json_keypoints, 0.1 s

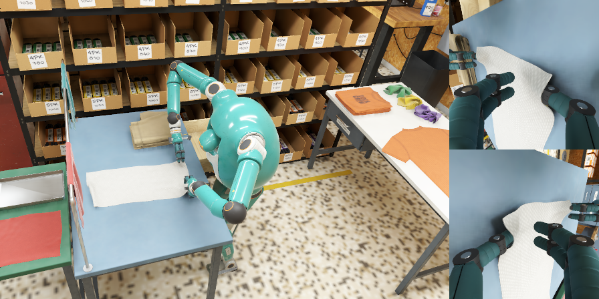R 260 -130 841, 3 74 -68, -1 68 74, 25, tips 0 -22 146, 12 20 147, -12 20 147. L 267 70 838, 0 -73 -68, 4 68 -73, 25, tips 0 22 146, 12 -20 147, -12 -20 147. Base. Camera 682 1374 2279, -31 -69 -65, -94 33 10
{"right": {"points": [256.7, -218.9, 922.2, 260.0, -145.6, 824.6, 259.7, -115.3, 857.7], "thumb": [0.0, -21.7, 145.6], "index": [11.5, 20.4, 146.8], "middle": [-11.5, 20.2, 146.8]}, "left": {"points": [266.8, 157.5, 919.9, 267.9, 84.9, 821.8, 266.2, 54.4, 854.6], "thumb": [0.0, 21.6, 145.5], "index": [11.5, -20.4, 146.5], "middle": [-11.5, -20.4, 146.7]}, "base": [0.0, 0.0, 0.000]}

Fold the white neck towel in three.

{"right": {"points": [256.5, -223.2, 923.3, 259.7, -150.5, 825.4, 259.5, -120.4, 857.7], "thumb": [0.0, -21.6, 145.8], "index": [11.5, 20.0, 146.7], "middle": [-11.5, 19.6, 146.7]}, "left": {"points": [266.6, 161.8, 921.1, 267.8, 90.1, 822.4, 266.1, 59.3, 854.8], "thumb": [0.0, 21.5, 145.5], "index": [11.5, -20.7, 147.0], "middle": [-11.5, -20.3, 147.1]}, "base": [0.1, 0.0, 0.000]}
